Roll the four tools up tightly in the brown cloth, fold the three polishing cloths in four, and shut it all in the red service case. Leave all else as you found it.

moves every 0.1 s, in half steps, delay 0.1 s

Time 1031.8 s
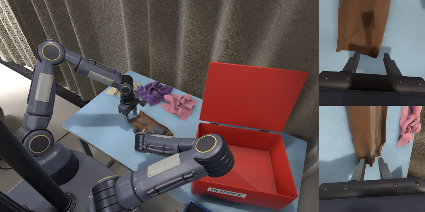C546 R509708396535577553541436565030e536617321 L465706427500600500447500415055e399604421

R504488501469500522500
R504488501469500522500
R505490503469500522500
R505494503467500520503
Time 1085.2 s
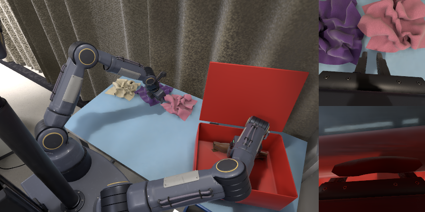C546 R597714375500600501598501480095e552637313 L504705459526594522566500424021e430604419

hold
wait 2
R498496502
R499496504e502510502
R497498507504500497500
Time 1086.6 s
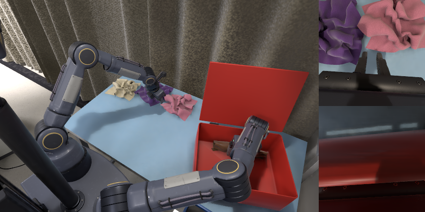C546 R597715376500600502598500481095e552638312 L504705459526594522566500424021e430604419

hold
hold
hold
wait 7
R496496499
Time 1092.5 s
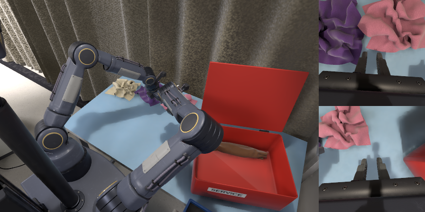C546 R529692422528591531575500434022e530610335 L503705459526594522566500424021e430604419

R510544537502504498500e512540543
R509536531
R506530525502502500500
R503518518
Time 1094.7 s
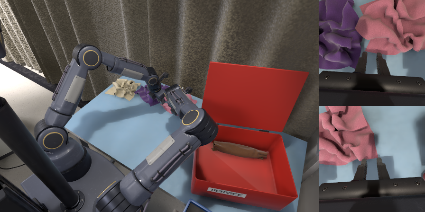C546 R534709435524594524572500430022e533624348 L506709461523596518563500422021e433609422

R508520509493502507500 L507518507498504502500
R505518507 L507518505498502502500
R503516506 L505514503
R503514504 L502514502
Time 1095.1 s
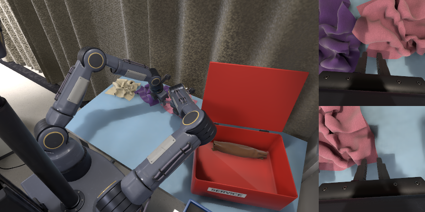C546 R535712436521596521571500430022e533628351 L508712462522596517561500421021e435612424

R502510502 L500510502
R502508500 L500508500
R500506500 L500504500
L500502500
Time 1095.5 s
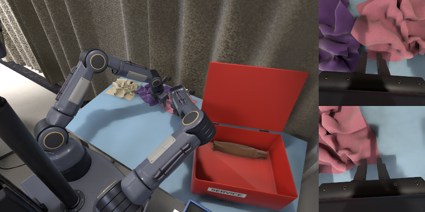C546 R536715437521595521571500430022e533630352 L508715462522596517561500421021e436614425

hold
R500498498
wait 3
L500498498
L501498496
hold
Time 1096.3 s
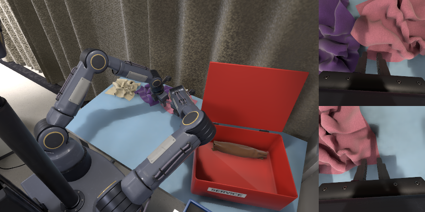C546 R536715437521595521571500430022e533630352 L508715462522596517561500421021e436614425

hold
hold
hold
R498500498 L500502500
R500502500 L500504500
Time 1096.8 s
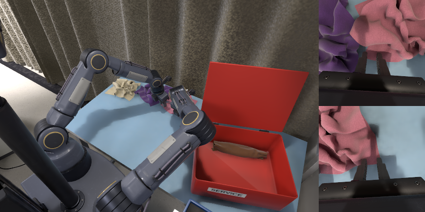C546 R536715437521595521571500430022e533630352 L508715462522596517561500421021e437614425

R500504500 L500504500
R500504500 L500504500
R500504500 L500506500
R500504500 L500506500
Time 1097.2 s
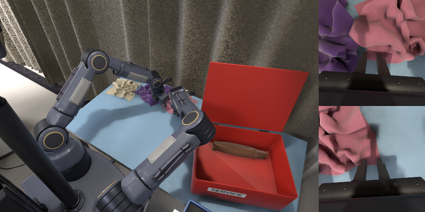C546 R536716437521595521571500430022e533631353 L509716463522596517561500421021e437615425

R500504500 L500506500
R500506500500500500496 L500506498500500500497
L498506498
R500504498
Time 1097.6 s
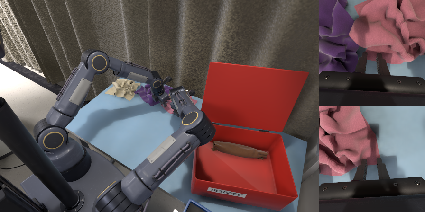C546 R536716437521595522571500430022e533631353 L509716463522596517561500421021e437615425

hold
hold
hold
R500504498498500500496 L498506498500500502496
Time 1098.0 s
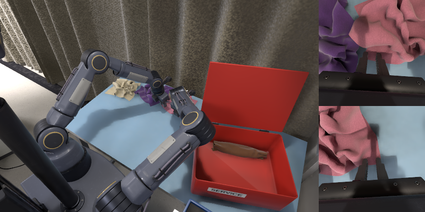C546 R536716438521595522571501430018e533631353 L509716463522596517561500421018e437615425

hold
R500504498500500500496 L498506498500500500496
hold
hold
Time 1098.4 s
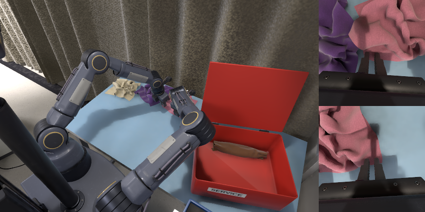C546 R536716438520595522571501430011e533631353 L509716463522596517561500421011e437615425

hold
R502506498498500498497 L498506498500500502497
R500506498498500498507
R499504496498500500497 L497506496500500500497
R499504496500500500500
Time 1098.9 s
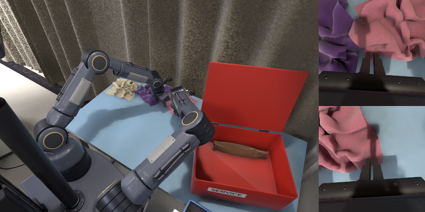C546 R536716438521595521571500430005e533631353 L509716463522596517561500421001e437615425

L498506498498500500507
R500506498500500500508
R500498498500500500500 L498498498500500500500
R500498498
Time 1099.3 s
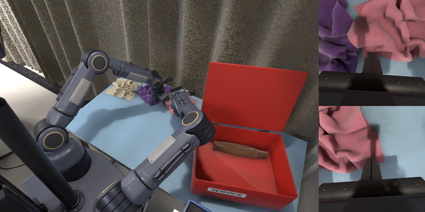C546 R536716438520595522572501430000e533631353 L509716463522596517561499421004e437615425

hold
hold
hold
R498496498500500500505 L500496498500500502504
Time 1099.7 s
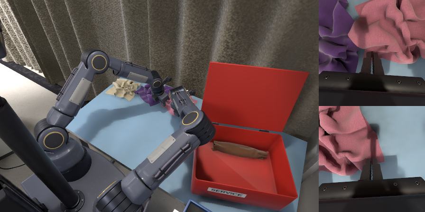C546 R537716438521595522571500430003e533631353 L509716463522596517562500421004e437615425

R497492496498500502510 L498494498498500502509
R497488496496500503500 L497488496495500507500
R497484496494500503511 L495486497493500509520
R495486497495500505500 L497486496490500512500
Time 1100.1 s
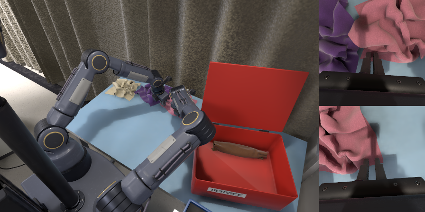C546 R536715437519596520571500430020e533630353 L509715463519597515561500421019e438616425

R495488497493500507500 L495490497488500514500
R498492498493500505500 L498492498490500514500
R498496498495500505500 L498494498492502512500
R498498498
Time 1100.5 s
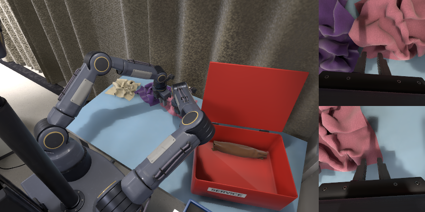C546 R536713437515598515572500430024e533631354 L508713462510599508561500421024e440619426

hold
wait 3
L498500500
hold
hold
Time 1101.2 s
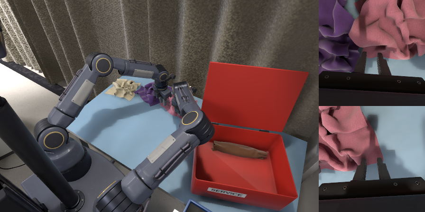C546 R536713437514598515571500430024e533631354 L508713463509599507561500421024e440620426

L500500498
hold
hold
Re487488508
Re472470513 L498498498
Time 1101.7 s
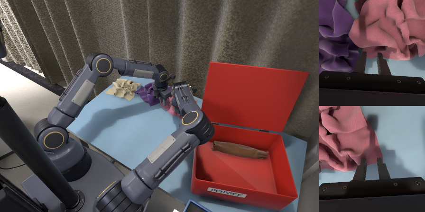C546 R536713437514598515571500430024e532630354 L508713462508599507561500421024e440620426

Re462460517
Re460464517
R500498498e459468519
Re457472520
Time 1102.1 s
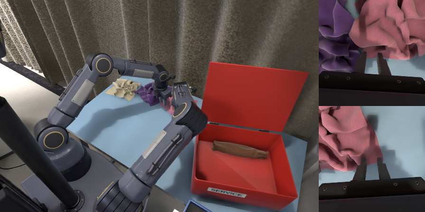C546 R536713437515598515571500430024e524622357 L508713462508599507561500421024e440620426

Re457476520
Re457480520
Re457482522
Re457484522
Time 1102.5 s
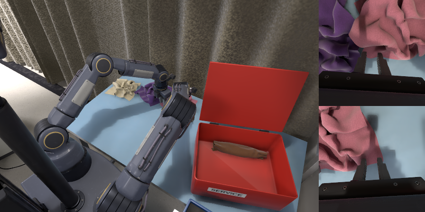C546 R536713437515598515571500430024e515617360 L508713463508599507561500421024e440620426

Re457488522
hold
hold
hold
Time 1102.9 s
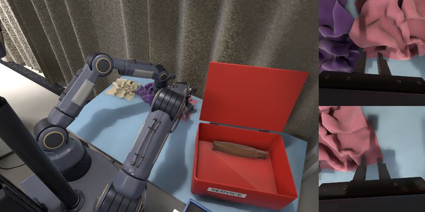C546 R536713437515598515572500430024e509615363 L508713463509599507561500421024e440620426

R501500496496496503500 L498500498498502502500
R501502494491490508500 L494500499497506507500
R503506491486484513500 L492504499493512509500
R505506491482482515500 L492504501492514512500
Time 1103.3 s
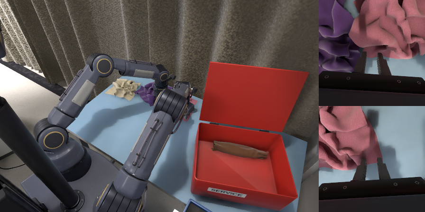C546 R536713436509599510576500435024e512618363 L507713463505600504557500418024e441622427

R503508491486484513500 L492508501493510509500
R501510494491490508500 L494510499495506507500
R499510496494496503500 L496508499498504502500
R500506498 L498506498
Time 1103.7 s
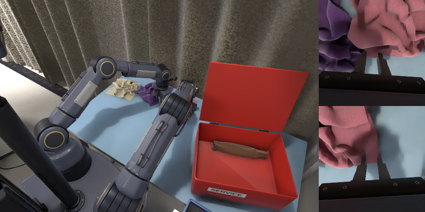C546 R537716435502600503581500441024e515623365 L506716463500600500553500415024e443625428

L500502498
R500500498
hold
hold
R500500498 L498500498
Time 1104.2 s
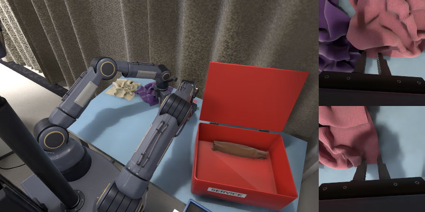C546 R537716435502600502581500441024e515624366 L506716463500600500552500415024e443626428

R500502498 L498502498
R500506498 L498504498
R498506498 L500506498
R498506498 L500506498
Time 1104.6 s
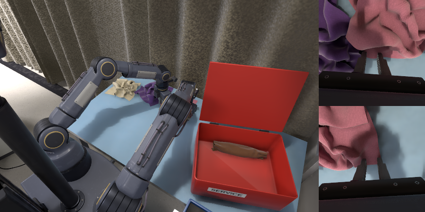C546 R537717436502600503581500441024e515624366 L506717463500600500552500415024e443626428

L500508498
hold
hold
L498506498
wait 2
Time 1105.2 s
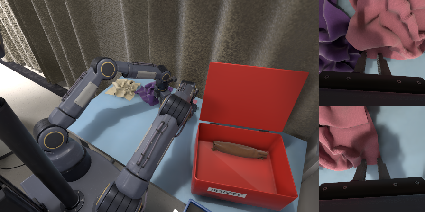C546 R537717436502600503581500441024e515624366 L506717463500600500552500415024e443626428

hold
R500504498500500500496 L500506498500500502497
hold
L500504498500500500497
L498504498500500500497
L498506498500500500497
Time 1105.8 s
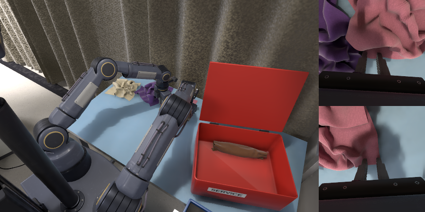C546 R537717436502600503581500441020e515625366 L507717463500600500552500415021e443626428

hold
R497504496500500500497 L498506498500500500497
hold
L498504498
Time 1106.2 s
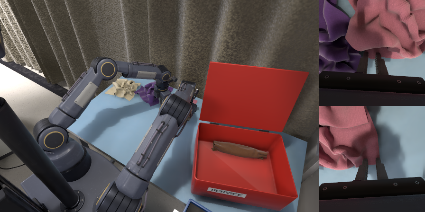C546 R537717436502600503581500441018e515624366 L507717463500600500552500415016e443626428

hold
R500506498500500500496 L498506498500500502497
hold
hold
R499504496
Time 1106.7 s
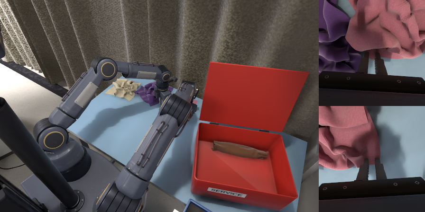C546 R537717436502600503581501441014e515624366 L507717463500600500552500415013e443626428

R499504496498500498496 L498506498500500500497
hold
R498506498
L498504498
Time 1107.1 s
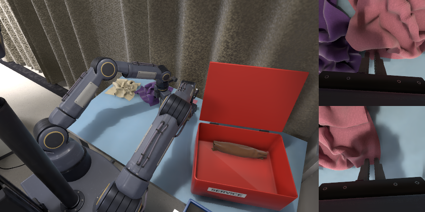C546 R537717435502600503581500441010e515624366 L507717463500600500552500415011e443626428

R498504498500500500497 L498504498500500500497
L498506498
R499504496500500500503 L497506496500500500503
hold
R500506498500500500497 L498506498500500502497
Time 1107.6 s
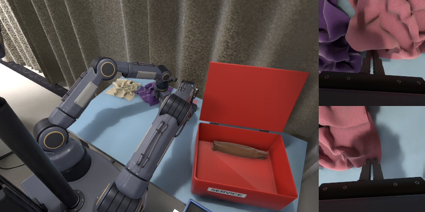C546 R537717436502600503581500441005e515624366 L507717463501600500552500415006e443626428

hold
R499504496
R499504496500500500507 L497504496498500500506
L497506496498500500490
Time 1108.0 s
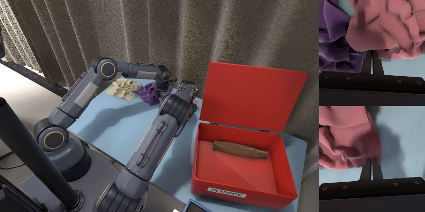C546 R537717436502600503581500441000e515624366 L507717463500600500552500415000e443626428

R500506498 L498506498500500500507
hold
hold
R500504498
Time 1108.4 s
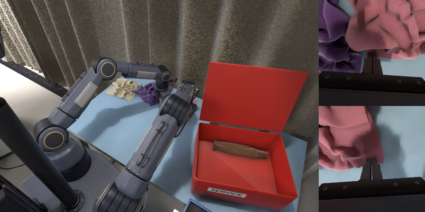C546 R537717436502600503581500441003e515624366 L506717463500600500553500415004e443626428

hold
hold
hold
hold
hold
hold
hold
R500506498
hold
hold
R500504498
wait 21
R500506498
hold
hold
R500504498
hold
hold
hold
hold
hold
R498504498500500500497 L497504496500500500497
hold
L498506498
hold
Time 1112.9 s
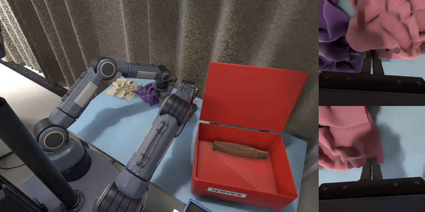C546 R537717436502600503581500441000e515624366 L506717463500600500553500415000e443626428

R499506496
hold
R499504496
hold
hold
R500506498
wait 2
R499500496500500498510 L498500498498500502510
R499496496500500498519 L499496496498500502519
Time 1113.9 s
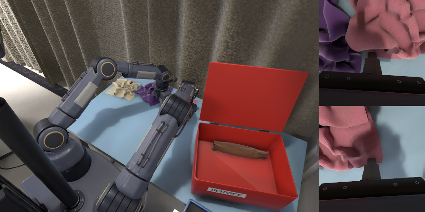C546 R537717436502600503581500441000e515624366 L506717463500600500553500415000e443626428

R498488498 L501488496
R498482498500498500534 L501482496500498500540
R498482502 L504482497500496500500
R499488504500500500500 L508488499500496500500
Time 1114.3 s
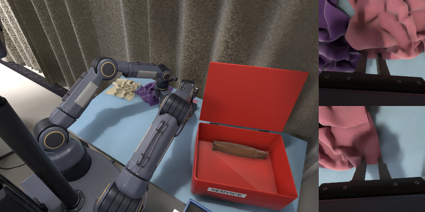C546 R537715435502600503581500441040e515623365 L507715463499600499553500415035e443626428

R499494506 L508494499500496500500
R499496504 L504496499
hold
hold
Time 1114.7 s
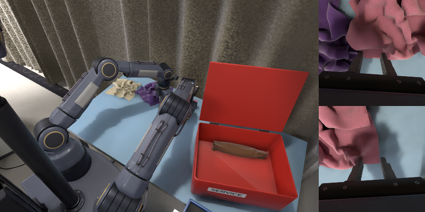C546 R537714437502600503581500441040e514624366 L508713463499600499555500417040e444626427

hold
R498498500500502500500 L498500498502502500500
R499500504500506500500 L498502500502506500500
R499502506500508500500 L498504502502510500500
R499504506500510500500 L498506502500510500500
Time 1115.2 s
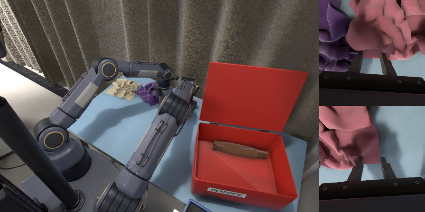C546 R537714437502600502580500440040e514624366 L508714463500600500554500416040e444626427

R498508502 L498508500500508500500
R498510500 L498508498
R498508498 L498508498
R500504498 L498504498
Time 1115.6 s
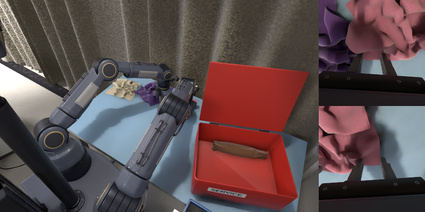C546 R537715438502600502577500436040e514626368 L508715463499600500549500413040e444627428

L498502498
hold
hold
L500498498
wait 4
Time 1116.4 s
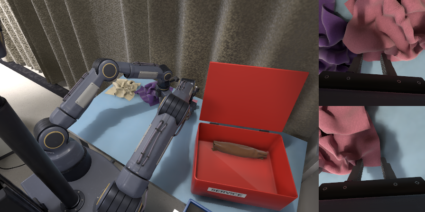C546 R537716438502600502577500436040e514626368 L508716463499600500549500413040e445627428

L500498498
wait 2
R498500498
R498504498 L498502498
R500506498 L498504498
R500506498 L498506498
R500506498 L500506498
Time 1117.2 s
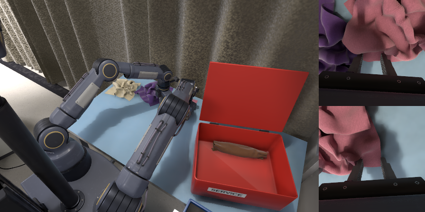C546 R537717439502600502577500436040e514627368 L508717463500600500549501413040e445628428

L498508498
L498506498
hold
hold
R499506496
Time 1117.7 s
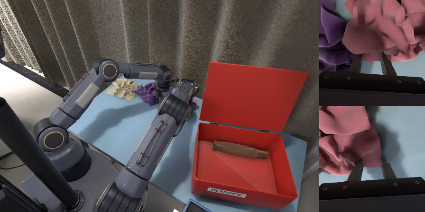C546 R537717439502600503577500436040e514627368 L508717463499600501549501413040e445628428

R499506496498500500497 L498506498500500500497
L498506498500500500497
R500506498498500500497
R500506498500500498497
L497504496
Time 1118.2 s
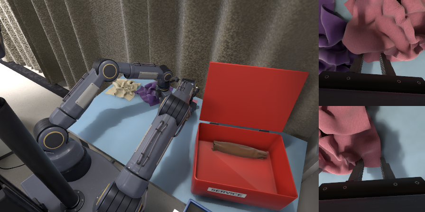C546 R537717439501600503577501436037e514627368 L508717463499600501549501413037e445628428

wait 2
L500506498
hold
R499504496
hold
R499506496
L498504498
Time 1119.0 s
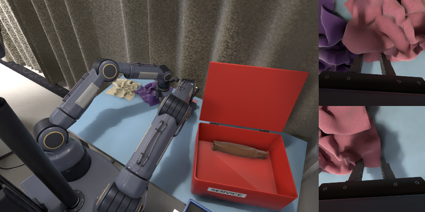C546 R537717439502600503577501436037e514627368 L508717463499600501549501413037e445628428

hold
hold
L500506498
hold
hold
hold
hold
L498504498
hold
hold
L500506498
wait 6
L497504496
hold
L498506498
hold
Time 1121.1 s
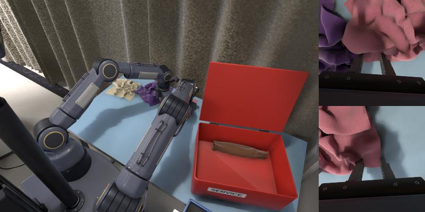C546 R537717439502600503577501436037e514627368 L508717463499600501549501413037e445628428

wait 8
L498504498
hold
hold
L500506498
hold
hold
hold
hold
R499508496498500500496 L498506498500500498496
hold
R499506496
hold
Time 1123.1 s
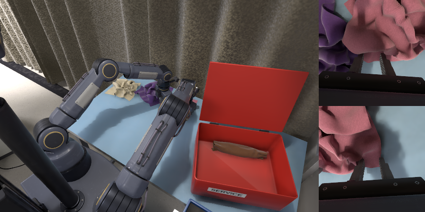C546 R537717439501600503577501436033e514627368 L508717463500600501549501413037e445628428

R501506496 L498504498
hold
hold
hold
L499506496
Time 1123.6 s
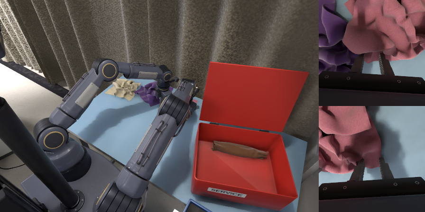C546 R537717439501600503577501436033e514627368 L508717464500600501549501413033e445627428

hold
R501506496500500498497 L499506496498500500497
hold
hold
hold
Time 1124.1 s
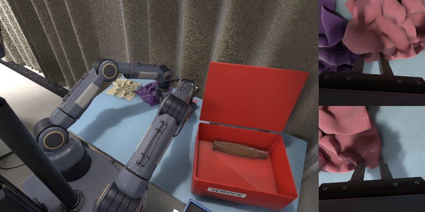C546 R537717439501600503577501436030e514627368 L508717463500600501549501413030e445628428

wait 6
L497504496
hold
L500506498
hold
hold
hold
hold
R501508496
hold
R501506496
hold
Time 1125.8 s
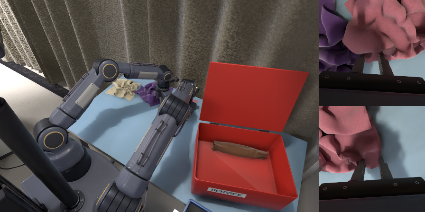C546 R537717439501600503577501436030e514627368 L508717463500600501549501413030e445628428

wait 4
L497504496
hold
L500506498
hold
hold
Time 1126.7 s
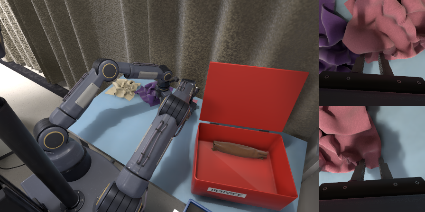C546 R537717439501600503577501436030e514627368 L508717463500600501549501413030e445628428

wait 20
R501508496498500498496 L497504496500500500496
hold
R501506496 L500506498
L500506498
